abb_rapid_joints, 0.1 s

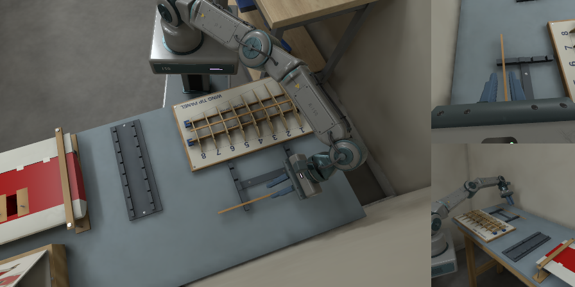R joints -48 74 -48 28 3 93 -81, 678 305 106, 23 -64 -73, -94 -34 0, 20. Torso joints 488. Base. Camera 838 153 853, -37 -2 -93, -2 100 -1
MoveAbsJ [-48.4,74.5,-48.1,28.0,3.3,92.7,-81.2], vmax, fine, tool0;
g_MoveTo 19.7;
Set_torso [487.8];
Set_base [0.0,0.0,0.0];

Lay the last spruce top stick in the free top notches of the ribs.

MoveAbsJ [-48.6,74.8,-47.4,28.5,3.9,91.9,-80.5], vmax, fine, tool0;
Set_base [0.1,0.0,0.0];
